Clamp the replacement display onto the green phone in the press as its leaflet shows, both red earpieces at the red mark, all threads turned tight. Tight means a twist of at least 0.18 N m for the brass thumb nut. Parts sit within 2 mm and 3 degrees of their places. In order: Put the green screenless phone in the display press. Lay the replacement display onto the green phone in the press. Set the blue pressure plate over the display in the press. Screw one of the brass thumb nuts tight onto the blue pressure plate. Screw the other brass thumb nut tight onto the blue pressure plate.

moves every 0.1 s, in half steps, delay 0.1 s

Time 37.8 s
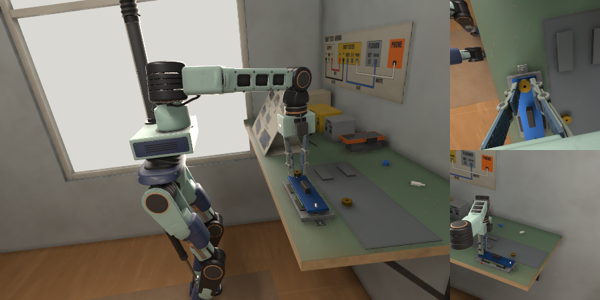C521 R547593431500600500600500494025e466512400

R500504500500608500500e500490502
R502504500500608500500
R502504500500606500500e505492503
R502506500500606500500
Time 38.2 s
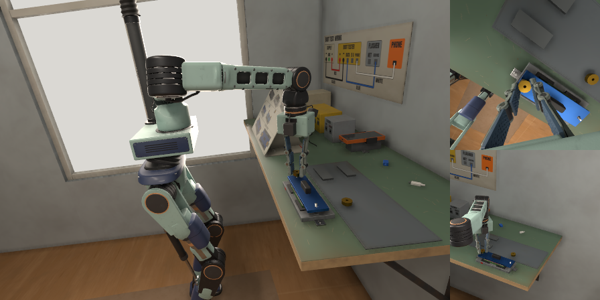C521 R547594431500600500565500424025e466509400

R502506498500606500500
R503506497500606500500e503488503
R503506497500608500500
R503506497502606500500e503490503
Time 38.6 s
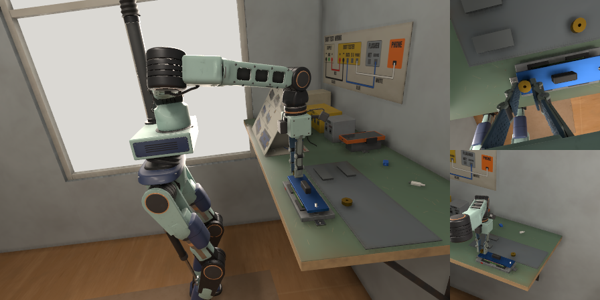C521 R547594431500600500490500400025e467506401

R503506497502608500500
R503506495500606500500e503484505
R503506495500606500500
R501506496500606500500e501482506
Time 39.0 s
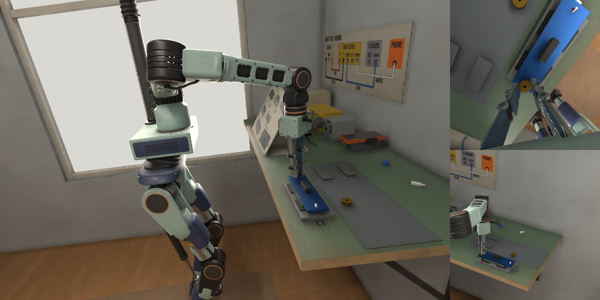C521 R547594431500600500422500438025e467502403

R501506496500608500500
R501506496500606500500e504482507
R501506494500606500500
R501506494500606500500e504482507
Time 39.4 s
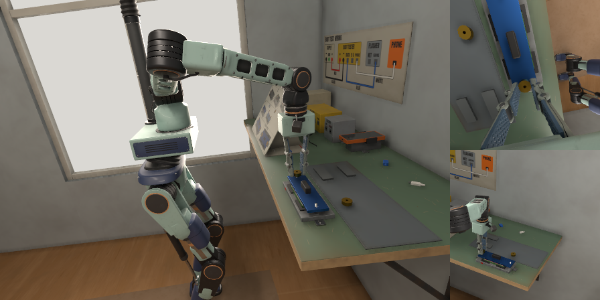C521 R547594431500600500401500513025e468497404

R499506494500600500500
R499506494500562500500
hold
hold
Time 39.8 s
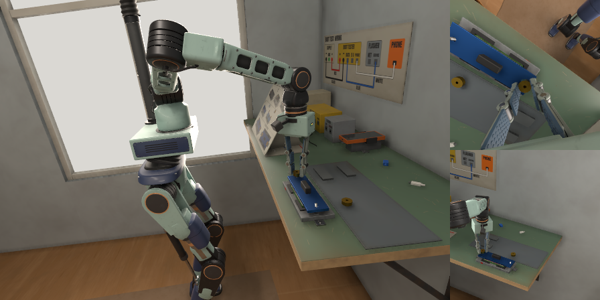C521 R548594431501600500424500565025e469494406

hold
R500500500500500500500
hold
hold
hold
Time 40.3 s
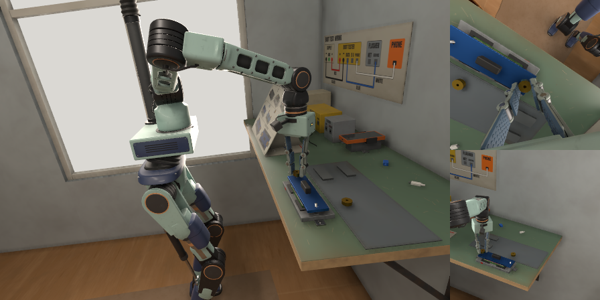C521 R548594431501600500424500565025e469493406

R500500498500500500510
hold
hold
hold
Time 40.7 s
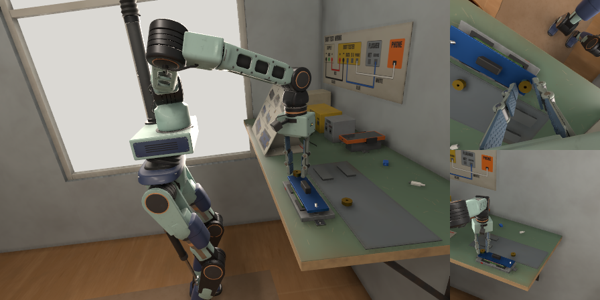C521 R547594431501600500424500565035e469493406

R500502500500484500500
R500504498500442500500
R497504497498406500500e495526489
R498504498498392500500
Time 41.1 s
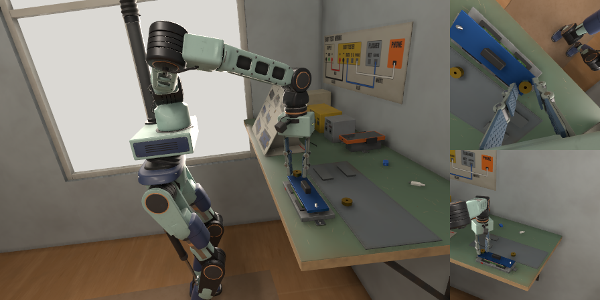C521 R547594431500600500405500530035e468496405

R500502500500390500500e498526490
R502500500500390500500
R500500500500392500500e498524492
R500500500500392500500
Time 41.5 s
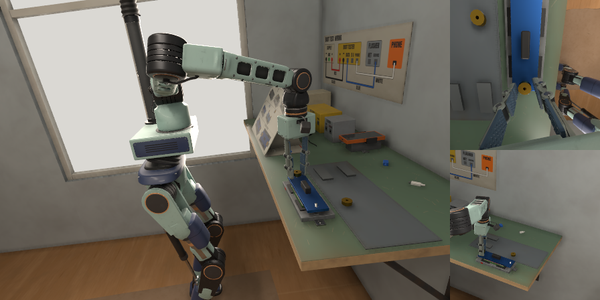C521 R547594431500600500414500449035e467502403

R500500500500390500500e496522493
R500500500500390498500
R500500500500390498500e497520495
R500500500500390500500
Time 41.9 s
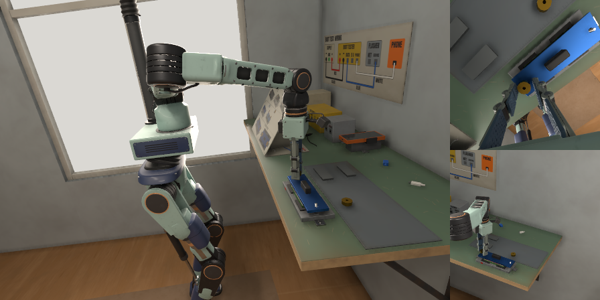C521 R547594431500600500480500402035e466506401

R500500500498392500500e497518495
R500500500498392500500
R500500500500392500500e499516496
R500500500500390500500
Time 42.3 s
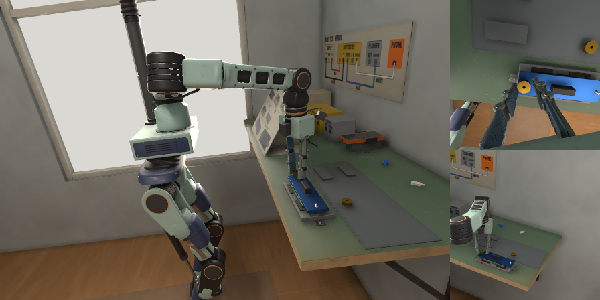C521 R547594431500600500559500419035e466509400

R500502500500388500500e497516497
R500500500500392500500
R500500500500392500500e497514497
R500500500500390500500
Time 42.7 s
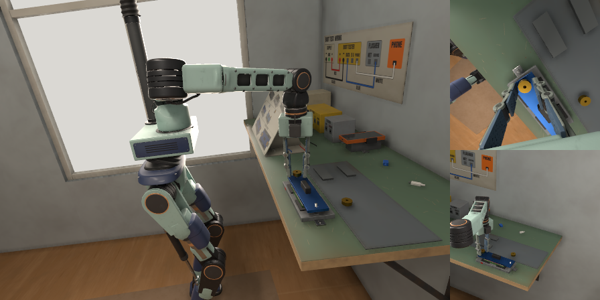C521 R547594431500600500600500491035e466512400

R500502502500392500500e500512498
R500500500500390500500e500514498
R500500500500390500500
R502500500500392500500e500512498
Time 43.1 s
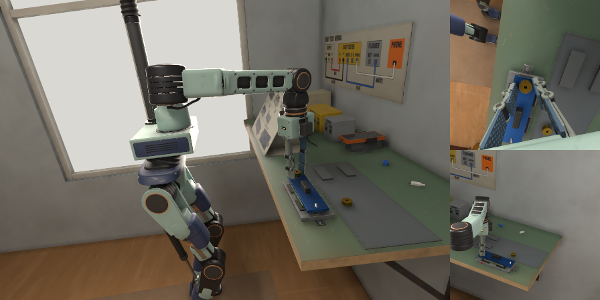C521 R547594431500600500574500568035e466515399

R500500500500392500500
R500500500500390500500e500514498
R500500500498408500500
R500500500498450500500
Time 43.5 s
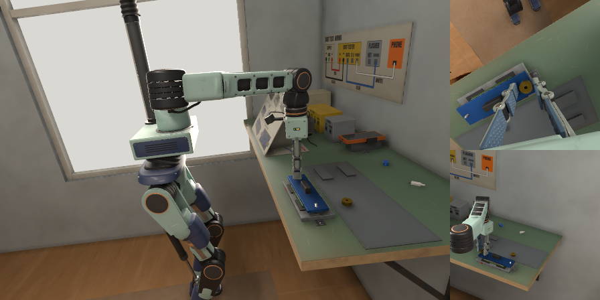C521 R547594431500600500505500600035e466517399

R500500500500486500500
hold
hold
R500500502500500500486
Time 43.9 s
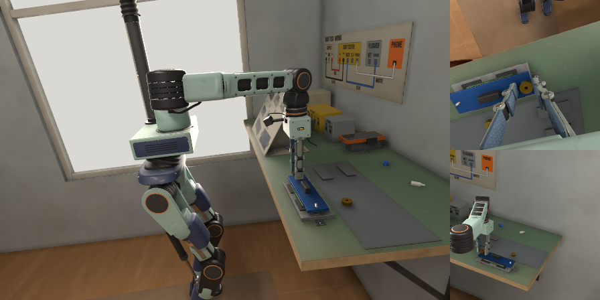C521 R547594431500600500498500600035e466517399

hold
R500500500
hold
R500500498500518500500
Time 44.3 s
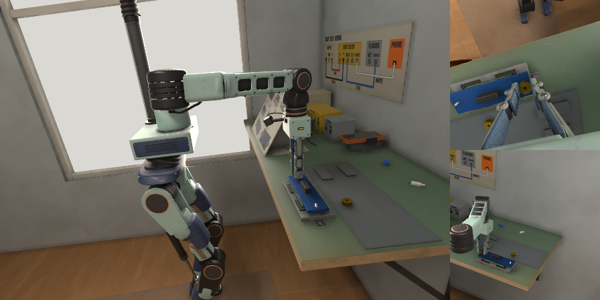C521 R547594431500600500498500600025e466517399

R500500498500560500495e496498499
R500500498500596500500
R499500496500608500500e498492500
R499500496498610500500
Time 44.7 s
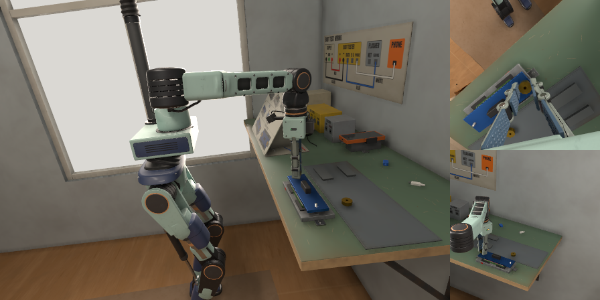C521 R547594431500600500556499583025e466516399

R499500496500612500500e500488502
R499500496500612500500e500490502
R499500496500612502500e502492502
R499500496500610500500
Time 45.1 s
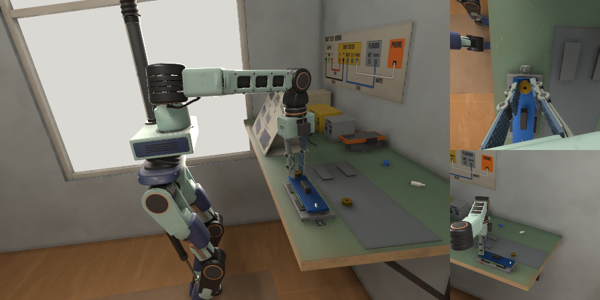C521 R547594431501600500599499514025e466514399

R499500496500612500500e503486503
R499500496500612502500e500490502
R499500496500610502500
R499500496500610502500e503486503
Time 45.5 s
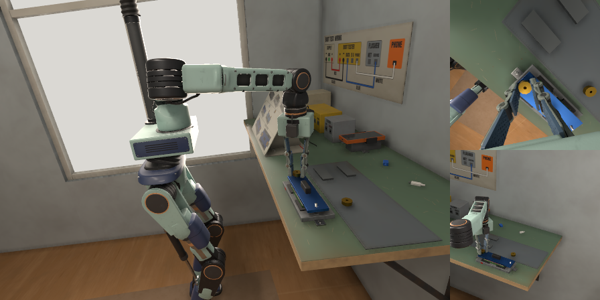C521 R547594431501600500577500436025e466510400

R499500496500612502500
R499500496500610502500e503486503
R499500496500610502500
R499500496500612500500e501484504
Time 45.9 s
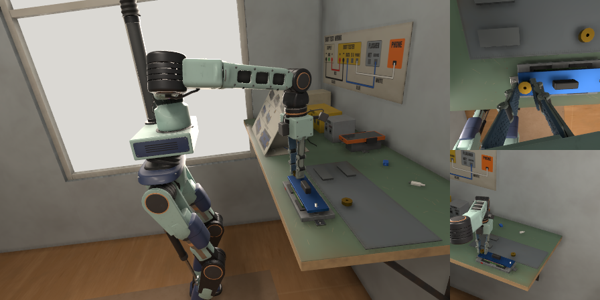C521 R547595431500600500504500400025e467507401

R499500496498612500500
R499500496500610502500e503482505
R499500496500610500500e501486504
R499500496500612500500
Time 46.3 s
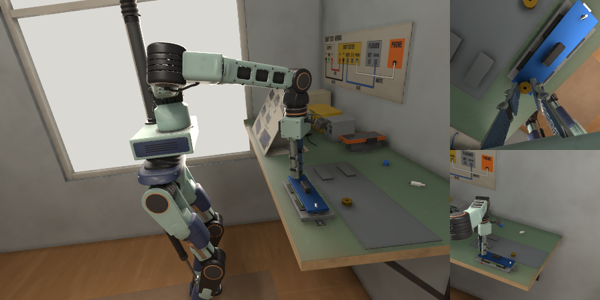C521 R547595431500600500428501430025e467504402

R500500498500612500500e504478507
R500500498500610502500
R500500498500610502500e506478509
R500500498498608502500
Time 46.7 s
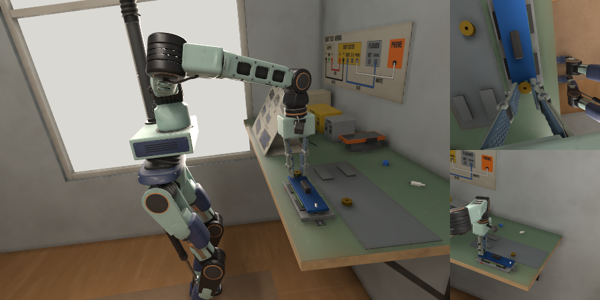C521 R547595431501600500400501508025e468499404

R500500498500608502500e507478511
R500500498500592502500
R500500498500550500500
R500500498500514500500
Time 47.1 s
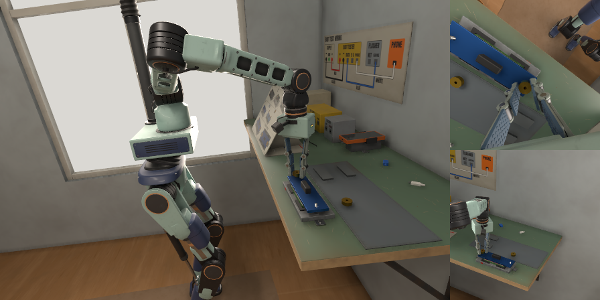C521 R547595431501600500424500565025e469494406

hold
hold
R500500498500500500510
hold
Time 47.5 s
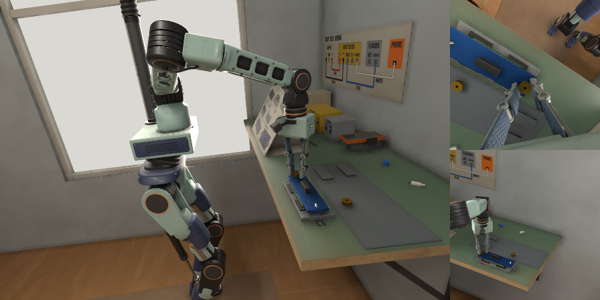C521 R547595431501600500424500565026e469494406

hold
hold
R500500500500482500500
R500500500500440500500e498518492
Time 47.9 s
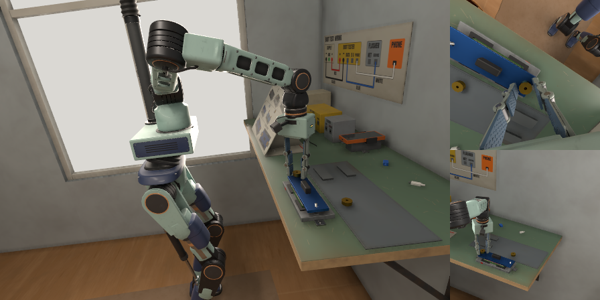C521 R547595431501600500421500561035e468494405

R500500500500404500500
R500502500500392500500e497530488
R500500500498390500500
R500500500498392500500e498522492
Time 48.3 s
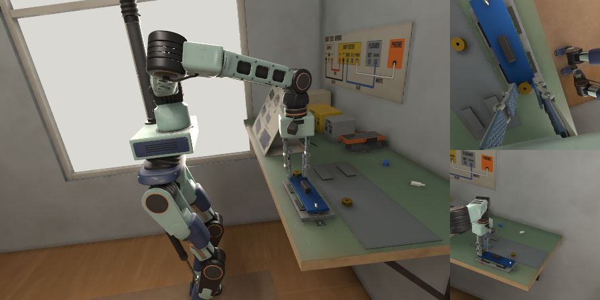C521 R547595431500600500401500489035e468500403

R500500502500390500500
R500500500500390500500e496522493
R500500500500390500500
R500500500500392500500e497518495
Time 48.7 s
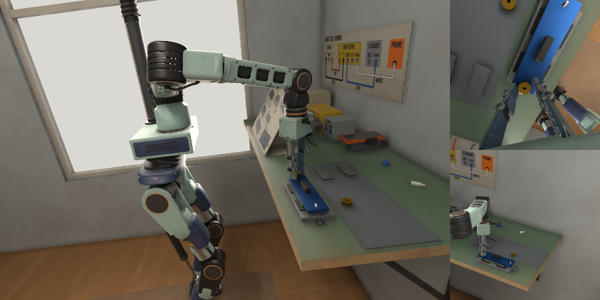C521 R547595431500600500442500418035e467504402

R500500500500390498500
R500500500500390498500e497520495
R500500500500390500500
R500502500500390500500e499518496
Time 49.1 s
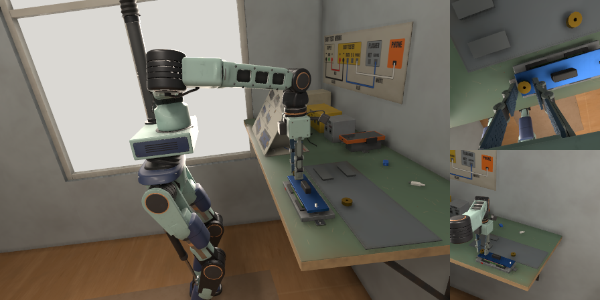C521 R547595431500600500522500403035e466508401

R500500500500392500500
R500500500500390500500e497514497
R502500500500390500500e499520496
R500500500500390500500
